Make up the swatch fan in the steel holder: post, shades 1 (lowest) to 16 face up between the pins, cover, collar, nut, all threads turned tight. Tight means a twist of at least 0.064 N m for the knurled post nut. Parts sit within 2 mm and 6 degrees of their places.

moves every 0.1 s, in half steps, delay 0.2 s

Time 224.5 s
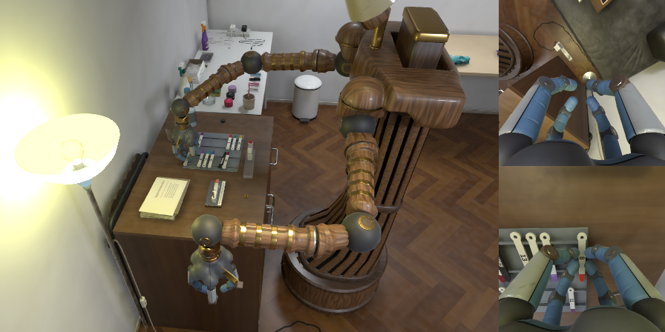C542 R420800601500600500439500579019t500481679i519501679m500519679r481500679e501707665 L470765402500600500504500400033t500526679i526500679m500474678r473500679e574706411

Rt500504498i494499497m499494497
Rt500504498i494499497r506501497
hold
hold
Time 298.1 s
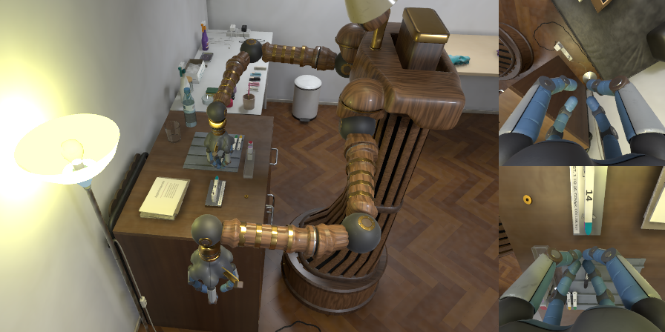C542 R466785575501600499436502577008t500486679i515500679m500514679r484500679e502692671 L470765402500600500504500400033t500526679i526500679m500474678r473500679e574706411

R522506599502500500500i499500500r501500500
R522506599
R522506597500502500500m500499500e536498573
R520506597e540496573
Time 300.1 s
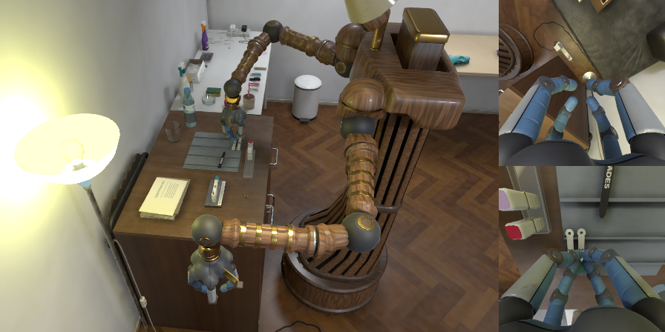C542 R477793631500600500437500578006t500488679i513500679m500513679r486500679e528691717 L470765402500600500504500400033t500526679i526500679m500474678r473500679e574706411

R500518502
R492508503
R484502503
R478502504r501500500e487500485
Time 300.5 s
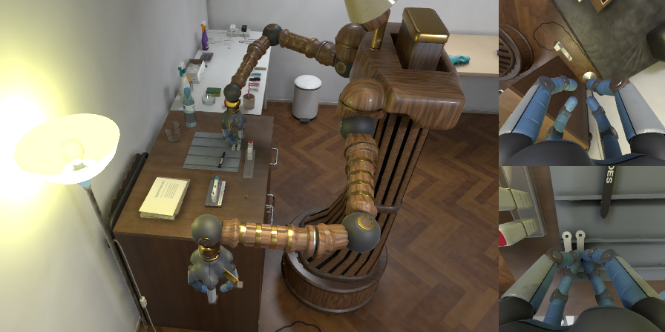C542 R477799632500600500439500579005t500488679i513500679m500513679r487500679e528695717 L470765402500600500504500400033t500526679i526500679m500474678r473500679e574706411

R478500504
R486496505
R500488502t500497499i501500499m500502499r499500499
R512478501t500492499i507500499m500507499r493500499
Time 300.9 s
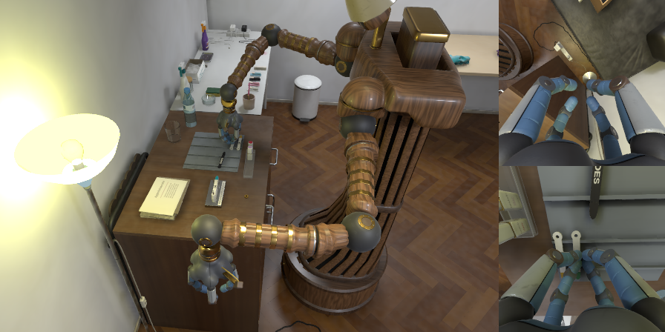C542 R472799632500600500439500579005t500488679i513500679m500513679r487500679e526694715 L470765402500600500504500400033t500526679i526500679m500474678r473500679e574706411

R522474500t500489500i510500500m500511500r490500500
R518484501
hold
hold
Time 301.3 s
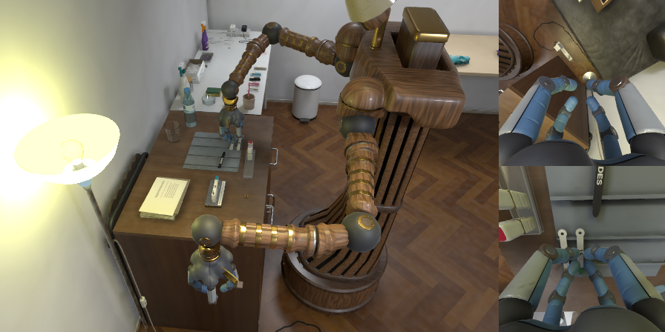C542 R475795632500600500439500579022t500478679i520500679m500520678r480500679e528692716 L470765402500600500504500400033t500526679i526500679m500474678r473500679e574706411

Rr499500500
hold
hold
hold
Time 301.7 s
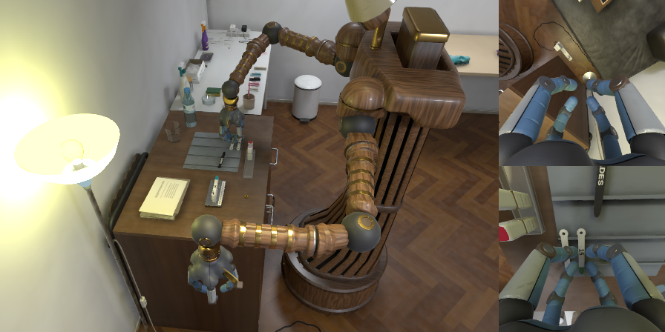C542 R475795632500600500439500579028t500476679i523500679m500524679r477500679e528692717 L470765402500600500504500400033t500526679i526500679m500474678r473500679e574706411

hold
R502508500
R504518500500498500500
R504520502
R502518502
R502514502
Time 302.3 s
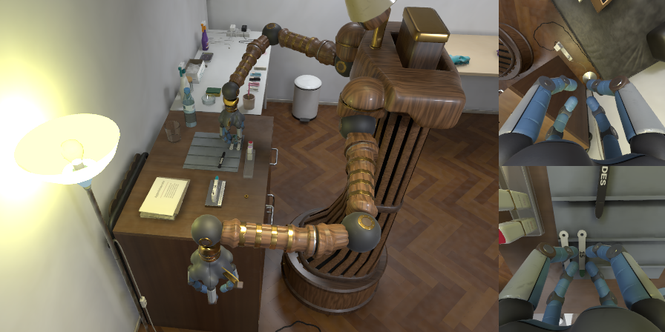C542 R475798632500600500438500578028t500476679i523500679m500524679r477500679e527694716 L470765402500600500504500400033t500526679i526500679m500474678r473500679e574706411

R502510502e494504494
R502504502
hold
Rt500503500i496500500m500497500r503500500
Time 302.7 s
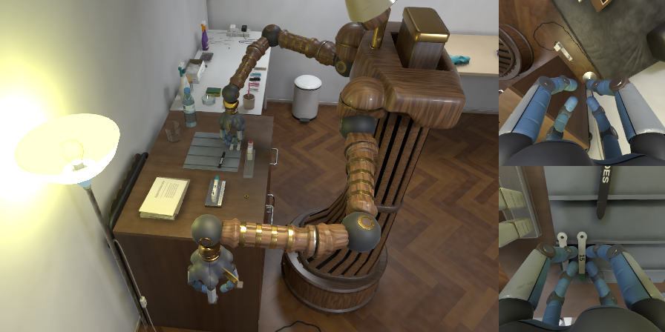C542 R475800632500600500438500578028t500476679i523500679m500524679r477500679e527695716 L470765402500600500504500400033t500526679i526500679m500474678r473500679e574706411

Rt500505500i494500500m500495500r506500500
Rt500505500i494500500m500494500
Rt500505500m500494500r506500500
Rt500502499i496500498m500497498r504500498
Rt500505497i491499495m500493495r508500495
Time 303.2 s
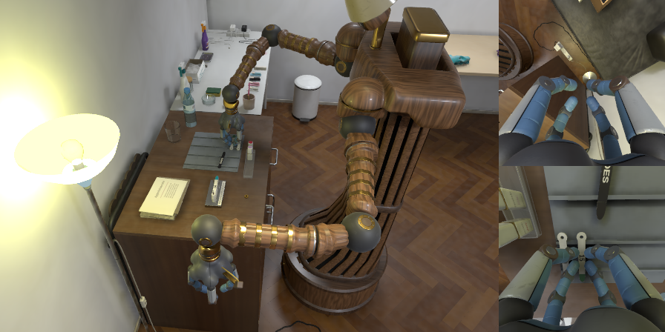C542 R475800632500600500438500578021t500480679i520500680m500521680r480500680e527695716 L470765402500600500504500400033t500526679i526500679m500474678r473500679e574706411

Ri490499495m499493495r508500495
Rt500505498m499493497r507501497
Rt500504498i492499497m499493497r507501497
Ri492499496
Rr507501496
